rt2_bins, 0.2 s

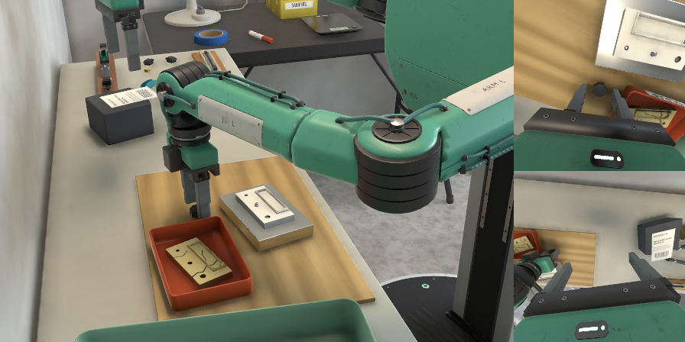R 631 -288 247, 0 0 -100, 0 -100 0, 110. L 600 -69 39, -1 1 -100, 1 100 1, 48. Camera 940 818 604, -40 -78 -47, -88 47 -3

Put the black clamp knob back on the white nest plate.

0 128 128 128 128 128 128 0 127 128 122 128 128 128 144
